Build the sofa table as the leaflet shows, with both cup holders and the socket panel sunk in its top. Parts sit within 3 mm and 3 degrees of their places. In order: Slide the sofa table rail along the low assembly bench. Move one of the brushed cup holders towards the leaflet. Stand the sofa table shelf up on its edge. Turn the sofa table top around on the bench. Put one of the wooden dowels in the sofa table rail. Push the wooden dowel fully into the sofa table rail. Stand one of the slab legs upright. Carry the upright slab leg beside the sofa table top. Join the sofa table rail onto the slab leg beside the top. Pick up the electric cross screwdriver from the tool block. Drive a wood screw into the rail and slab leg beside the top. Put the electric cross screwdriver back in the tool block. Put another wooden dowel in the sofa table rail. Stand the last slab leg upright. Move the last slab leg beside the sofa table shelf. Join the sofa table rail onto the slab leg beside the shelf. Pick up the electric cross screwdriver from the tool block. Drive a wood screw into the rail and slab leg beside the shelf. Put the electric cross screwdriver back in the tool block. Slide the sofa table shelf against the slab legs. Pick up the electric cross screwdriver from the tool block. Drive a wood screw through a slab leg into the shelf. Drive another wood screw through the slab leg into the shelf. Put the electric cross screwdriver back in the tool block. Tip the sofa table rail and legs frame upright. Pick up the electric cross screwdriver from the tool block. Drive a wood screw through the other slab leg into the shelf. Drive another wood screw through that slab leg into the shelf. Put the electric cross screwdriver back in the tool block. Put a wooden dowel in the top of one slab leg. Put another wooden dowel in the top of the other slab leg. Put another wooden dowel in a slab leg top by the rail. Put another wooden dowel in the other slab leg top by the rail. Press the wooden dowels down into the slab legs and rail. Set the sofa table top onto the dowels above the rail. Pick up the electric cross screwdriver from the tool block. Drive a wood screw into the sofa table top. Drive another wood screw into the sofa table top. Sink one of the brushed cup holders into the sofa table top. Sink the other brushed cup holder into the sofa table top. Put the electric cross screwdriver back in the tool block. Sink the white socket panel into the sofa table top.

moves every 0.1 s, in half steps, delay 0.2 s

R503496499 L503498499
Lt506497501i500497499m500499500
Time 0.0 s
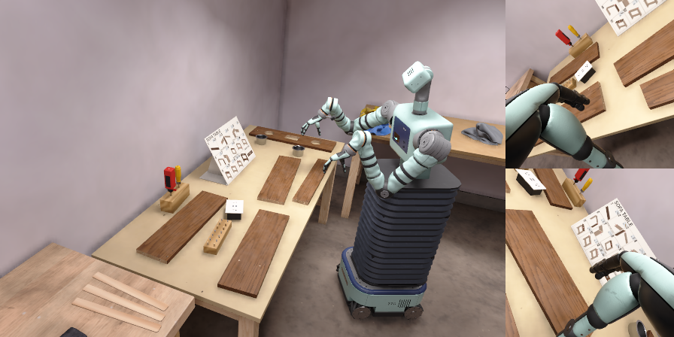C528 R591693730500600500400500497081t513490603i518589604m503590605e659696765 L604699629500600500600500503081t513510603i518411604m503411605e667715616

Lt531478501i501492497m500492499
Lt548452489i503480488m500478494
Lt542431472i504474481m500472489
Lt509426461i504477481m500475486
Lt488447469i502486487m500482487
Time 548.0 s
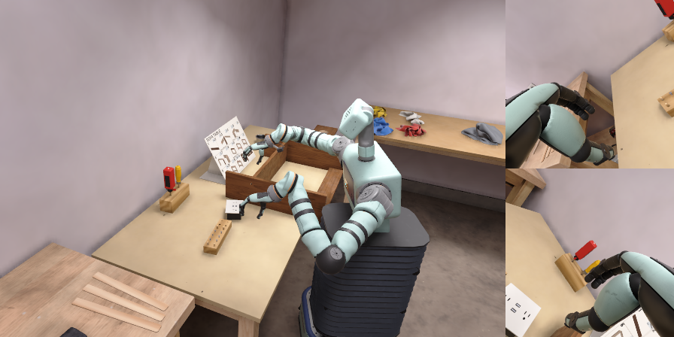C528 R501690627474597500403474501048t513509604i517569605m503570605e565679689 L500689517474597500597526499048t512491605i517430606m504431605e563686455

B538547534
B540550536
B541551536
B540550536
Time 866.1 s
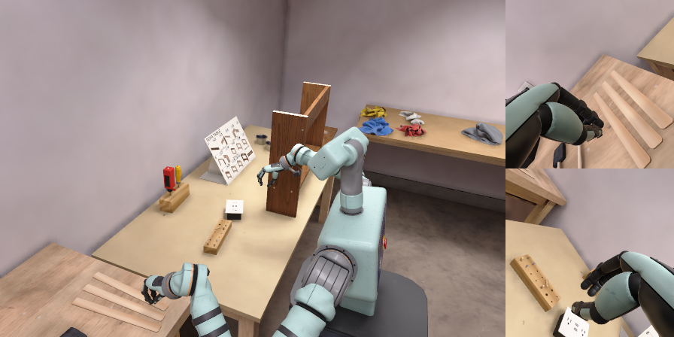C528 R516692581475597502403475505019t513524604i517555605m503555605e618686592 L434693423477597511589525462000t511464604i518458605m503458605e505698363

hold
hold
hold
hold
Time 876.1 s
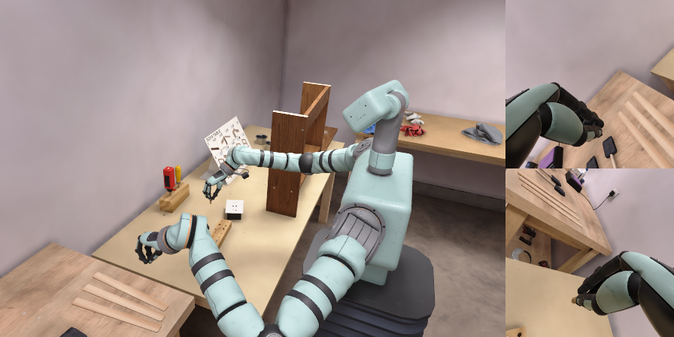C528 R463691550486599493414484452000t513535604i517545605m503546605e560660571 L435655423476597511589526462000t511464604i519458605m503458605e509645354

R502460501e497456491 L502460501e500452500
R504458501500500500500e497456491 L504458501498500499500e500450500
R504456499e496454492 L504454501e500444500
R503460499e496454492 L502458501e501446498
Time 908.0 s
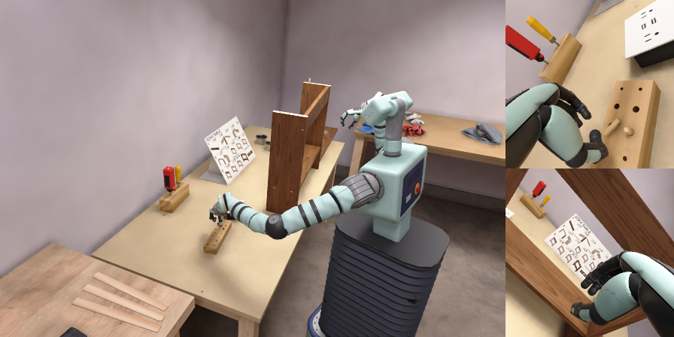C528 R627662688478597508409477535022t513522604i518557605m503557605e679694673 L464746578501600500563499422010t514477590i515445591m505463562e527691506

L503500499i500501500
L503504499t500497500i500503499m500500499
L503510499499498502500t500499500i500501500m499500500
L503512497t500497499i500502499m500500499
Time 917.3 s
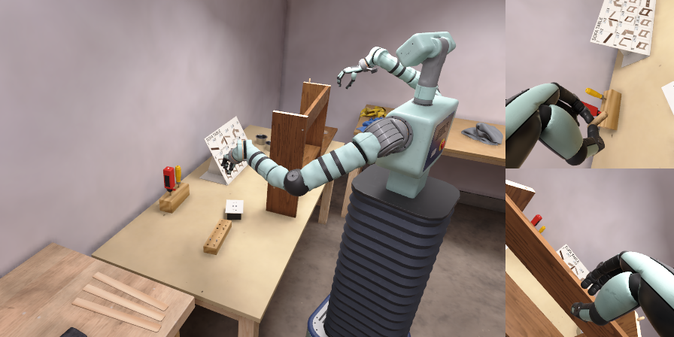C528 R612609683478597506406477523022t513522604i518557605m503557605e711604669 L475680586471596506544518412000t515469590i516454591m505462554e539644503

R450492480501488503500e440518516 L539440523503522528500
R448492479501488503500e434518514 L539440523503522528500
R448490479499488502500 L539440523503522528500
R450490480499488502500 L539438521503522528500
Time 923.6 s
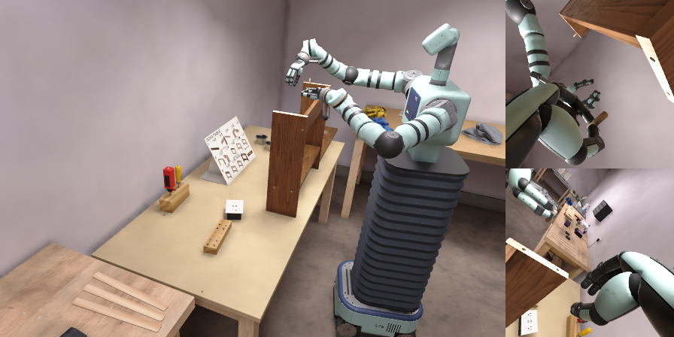C528 R547603661482596479437472428022t513522604i518557605m503557605e628602710 L552602621406503534466502406000t515469590i516454591m505462554e615614519

R507530511 L508540515499500502500
R509528511 L506538514
R507524511 L507534511497500501500
R506518508 L506524508
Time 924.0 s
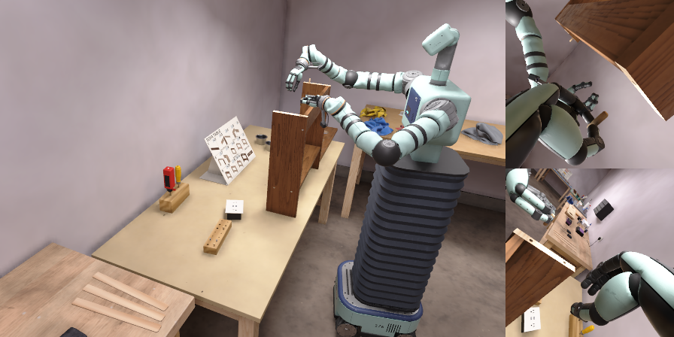C528 R548610662482596479437472428022t513522604i518557605m503557605e629607712 L552611623406503534466502406000t515469590i516454591m505462554e615622521

R505510504 L504514506
R504504501 L504506501
hold
hold
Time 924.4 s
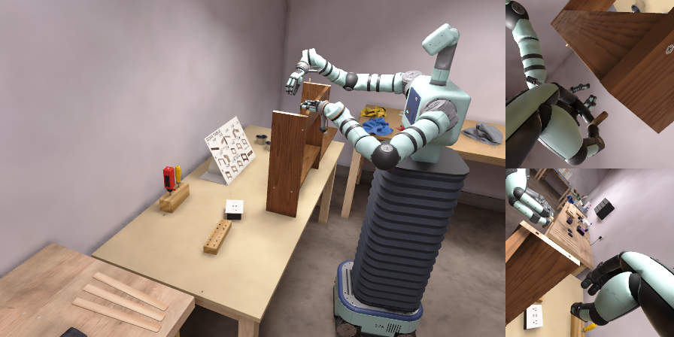C528 R549614664482596479437472428022t513522604i518557605m503557605e630611714 L553616625406503534466501406000t515469590i516454591m505462554e616627523

hold
L502500501
L503504499
L503508497
L501510496
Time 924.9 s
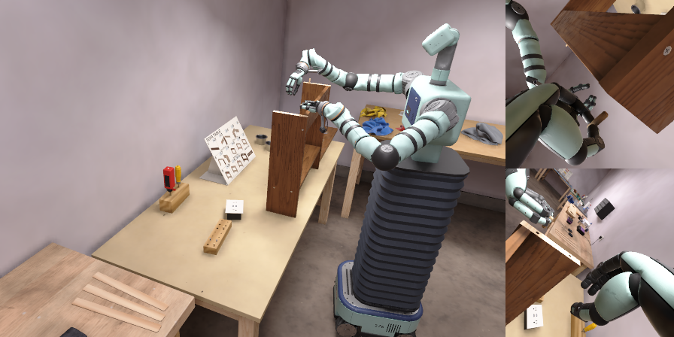C528 R549614663482596479437472428022t513522604i518557605m503557605e630611714 L552616624406503534466501406000t515469590i516454591m505462554e616627523

L501510498
L503508499
L504506499
L504502501
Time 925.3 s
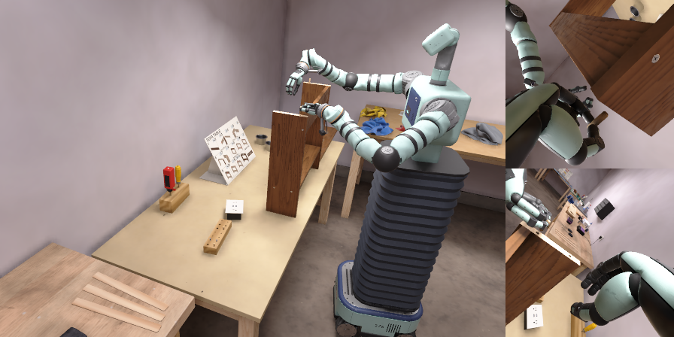C528 R549614663482596479437472428022t513522604i518557605m503557605e630611714 L552619624406503534466501406000t515469590i516454591m505462554e617629523

hold
hold
L502498501
L502500501
L504502499
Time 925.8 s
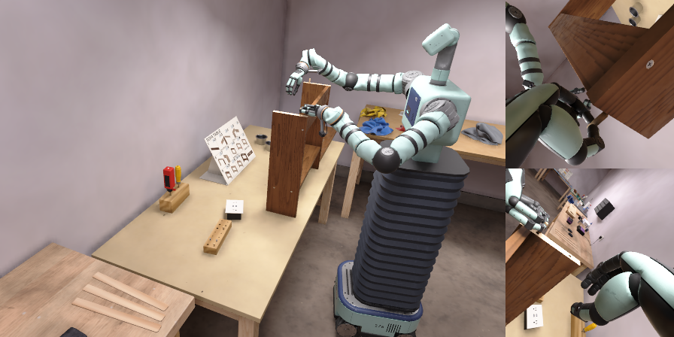C528 R549614663482596479437472428022t513522604i518557605m503557605e630611714 L552620624406503534466501406000t515469590i516454591m505462554e617630523

L504502499
L502500501
L502502501
L504502501
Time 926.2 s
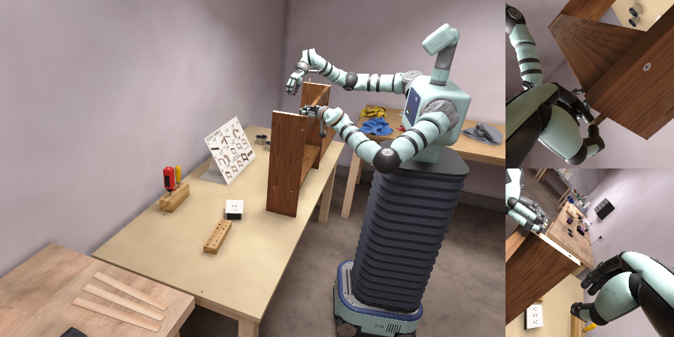C528 R548614663482596479437472428022t513522604i518557605m503557605e630611714 L552621624406503534466501406000t515469590i516454591m505462554e618630523

L504502501t501498500
hold
L502502501
hold
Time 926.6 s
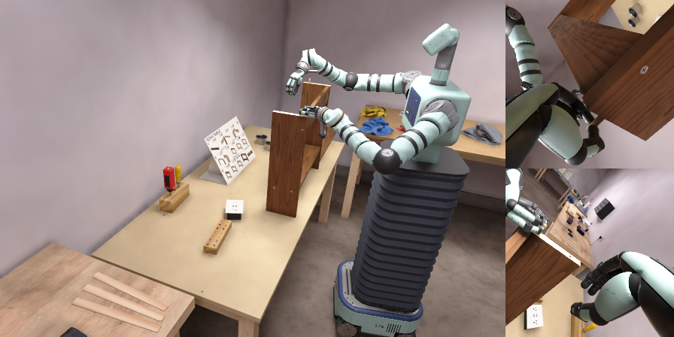C528 R549614663482596479437472428022t513522604i518557605m503557605e630611714 L552622623406503534466501406000t514470590i516454591m505462554e618631523

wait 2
Lt501498499i500502499
Lt500500499i500501500
Lt500501500i500499500
Lt500502500i500498500
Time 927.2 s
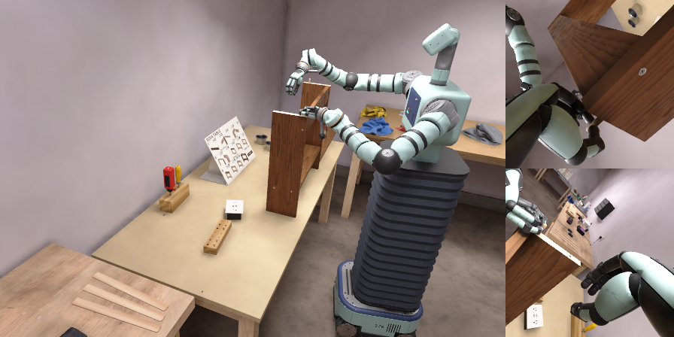C528 R549614663482596479437472428022t513522604i518557605m503557605e630611714 L552623624406503534466501406000t514471590i516454591m505462554e618631523

Lt500503500i500497500
Lt500503500i500497500
Lt500507501i499492500m500501503
Lt500505500i499492500m500501506
Lm500501506
Lm500500505
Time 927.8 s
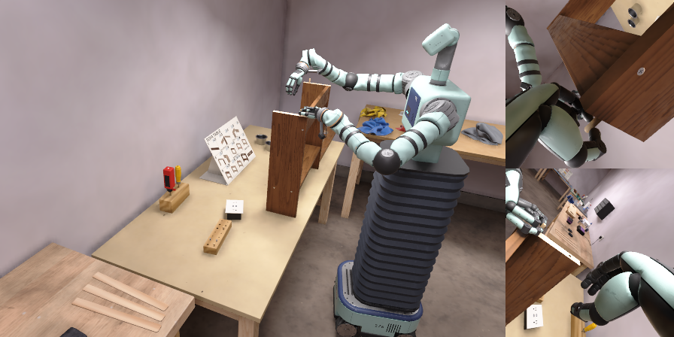C528 R548614663482596479437472428022t513522604i518557605m503557605e630611714 L552623624406503534466501406006t514475591i516449591m505463554e618631523

hold
hold
L504486501m500500501
L504474501
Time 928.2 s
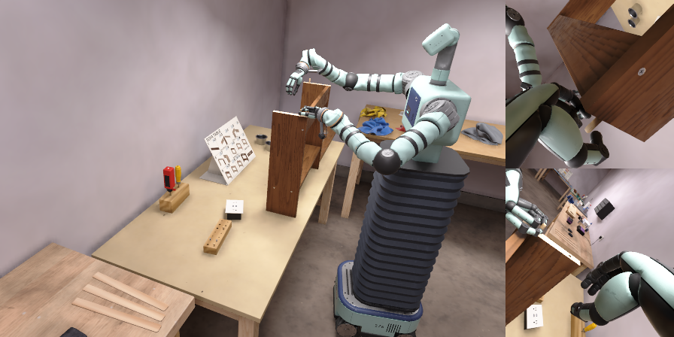C528 R549614663482596479437472428022t513522604i518557605m503557605e630611714 L552623624406503534466501406012t514478590i515443591m505464561e618631523

L502460501
L503450499
L504458499
L504470501
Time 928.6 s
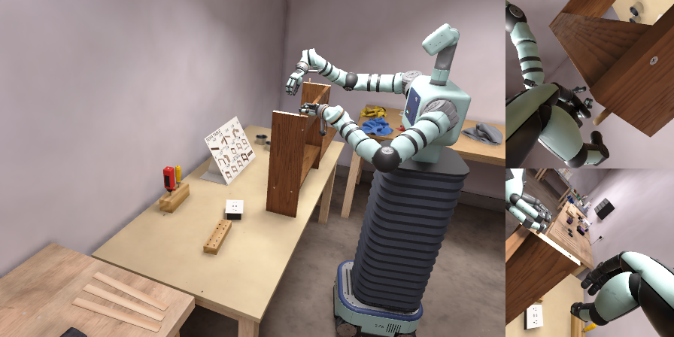C528 R548614663482596479437472428022t513522604i518557605m503557605e630611714 L552618624406503534466501406012t514478590i515443591m505464562e617628522

L504482501
hold
hold
hold
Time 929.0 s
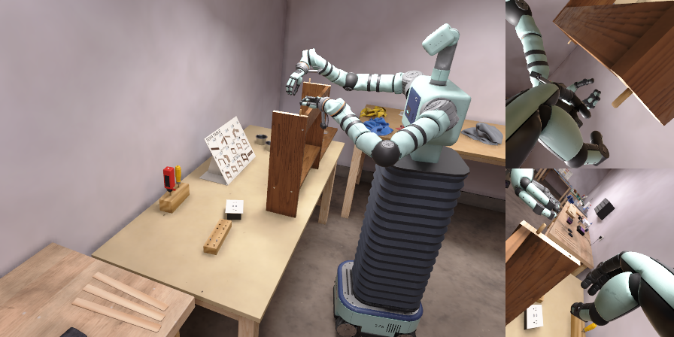C528 R549614663482596479437472428022t513522604i518557605m503557605e630611714 L552612624406503534466501406012t514478590i515443591m505464562e615623522

R503496503 L501496503501498496500
R504494508502502501500 L498494506502498492500
R506492513 L496490511506496489500
R509490518 L495488515507492483500
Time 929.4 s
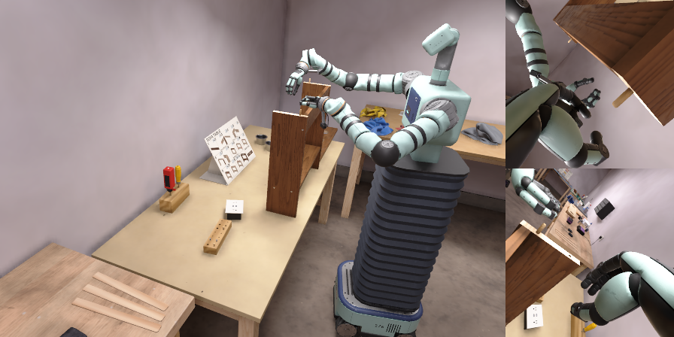C528 R548614664482596479436473428022t513522604i518557605m503557605e630611714 L552611624406505534467502406012t514478590i515443591m505464562e615623522

R511486525501502498500 L494488519510490476500
R512484529 L493484521511488472500
R512484529501502498500 L494482525512488470500e481512546
R511486531503504497500 L494484525512488470500e480508548
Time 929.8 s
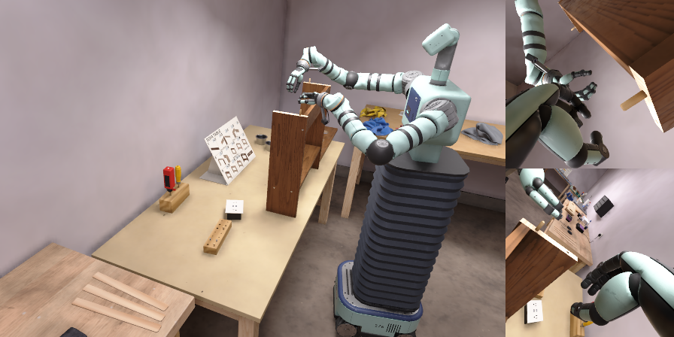C528 R550613668482596480435474428022t513522604i518557605m503557605e632610716 L550610627406515529472511405012t514478590i515443591m505464562e612624527

R511484531 L496484526512486470500
R514484530501502498500 L496482526512486470500
R514484530501502498500 L498482525512488468500
R514484528501502496500 L500482525512488468500
